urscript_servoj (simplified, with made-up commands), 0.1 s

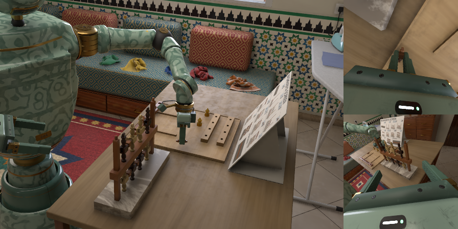R joints 88 76 -82 130 -69 27 -42, 461 -157 264, 36 88 -33, 93 -38 0, 110. L joints 94 73 -103 103 -115 75 -127, 477 377 47, 9 -8 -99, -68 72 -12, 14. Torso joints 281. Base. Camera 1219 -506 752, -60 66 -46, 72 69 6
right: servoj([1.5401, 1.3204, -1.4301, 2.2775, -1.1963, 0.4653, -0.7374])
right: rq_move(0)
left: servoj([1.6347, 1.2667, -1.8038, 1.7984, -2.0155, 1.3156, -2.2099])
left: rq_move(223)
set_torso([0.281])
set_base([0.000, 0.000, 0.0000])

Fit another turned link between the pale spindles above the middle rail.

right: servoj([1.5451, 1.3220, -1.4283, 2.2786, -1.1986, 0.4682, -0.7330])
left: servoj([1.7379, 1.1846, -1.8112, 1.7443, -2.0094, 1.4209, -2.1121])
left: rq_move(255)
set_torso([0.280])
